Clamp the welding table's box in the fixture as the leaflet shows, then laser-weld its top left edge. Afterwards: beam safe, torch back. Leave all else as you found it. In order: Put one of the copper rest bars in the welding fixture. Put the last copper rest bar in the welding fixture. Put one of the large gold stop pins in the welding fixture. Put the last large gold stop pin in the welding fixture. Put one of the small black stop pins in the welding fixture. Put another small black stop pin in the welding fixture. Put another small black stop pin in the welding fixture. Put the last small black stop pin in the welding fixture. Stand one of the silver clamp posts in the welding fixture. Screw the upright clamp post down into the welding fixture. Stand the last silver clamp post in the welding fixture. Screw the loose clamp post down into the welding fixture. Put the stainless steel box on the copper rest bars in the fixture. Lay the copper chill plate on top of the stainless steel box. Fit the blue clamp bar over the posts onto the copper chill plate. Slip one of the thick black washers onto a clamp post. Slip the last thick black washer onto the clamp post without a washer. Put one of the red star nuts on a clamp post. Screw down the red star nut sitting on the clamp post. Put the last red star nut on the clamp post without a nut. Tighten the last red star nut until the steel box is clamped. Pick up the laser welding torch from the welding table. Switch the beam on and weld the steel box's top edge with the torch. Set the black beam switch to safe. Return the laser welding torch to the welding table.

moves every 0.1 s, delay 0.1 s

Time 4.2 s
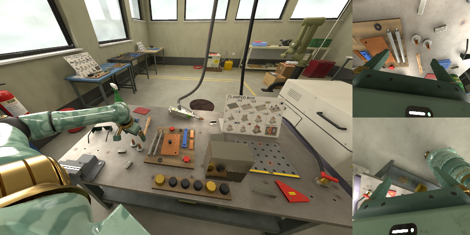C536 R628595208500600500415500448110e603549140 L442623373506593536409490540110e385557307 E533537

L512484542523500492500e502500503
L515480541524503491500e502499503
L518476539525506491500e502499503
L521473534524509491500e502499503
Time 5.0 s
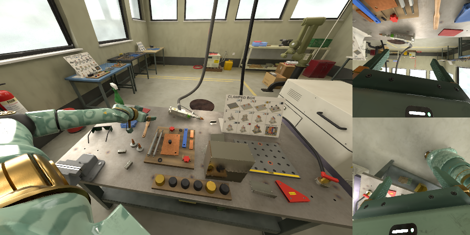C537 R628595208500600500415500448110e603548140 L457605400538549578416484551110e386555310 E533537

L532485491514527498500e502497503
L531493483510529501500e502498503
L528501476508531504500e502499503
L522507472506532507500e502502502
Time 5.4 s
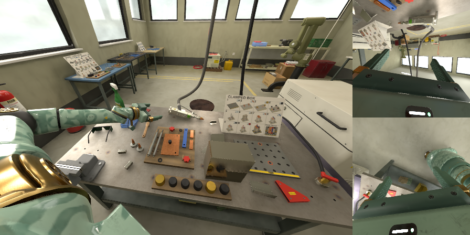C536 R628595208500600500415500448110e603549140 L470600396567536565441474576110e387554311 E533537

L514513469504532511500e502500502
L506518466501531516500
L497515468500529518500
L487511473499526520500
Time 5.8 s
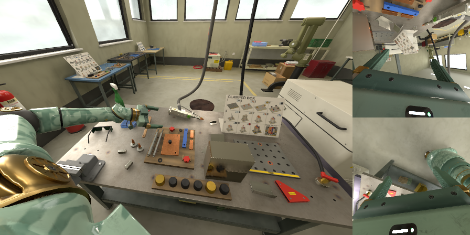C536 R628595208500600500415500448110e603549140 L475605383582547533485463592110e388554312 E533537

L477508479499521522500
L468506485498516523500
L462505489497512524500
L456505492496507524500
